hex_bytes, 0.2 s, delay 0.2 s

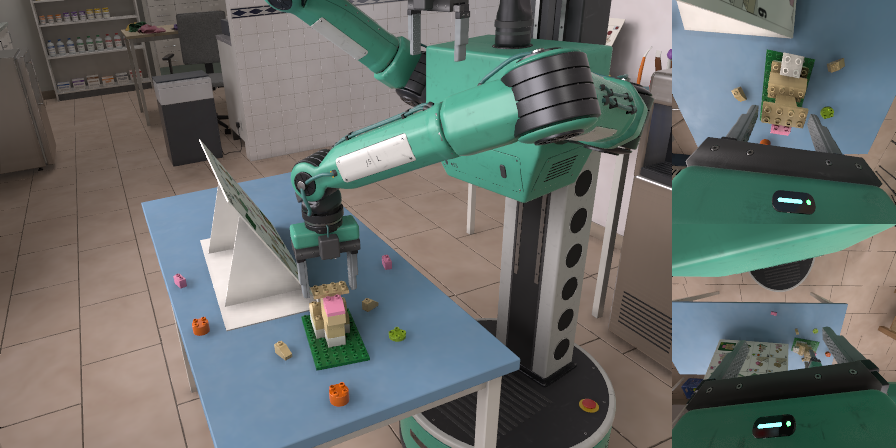R 178 177 1101, 0 100 0, 56 0 -83, 110. L -45 528 857, 1 100 0, 98 -1 22, 74. Base. Camera 645, -3 43 90, 100 6 0

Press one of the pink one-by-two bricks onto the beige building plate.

8008008008008008000008047F874B7FD80181C544800800800
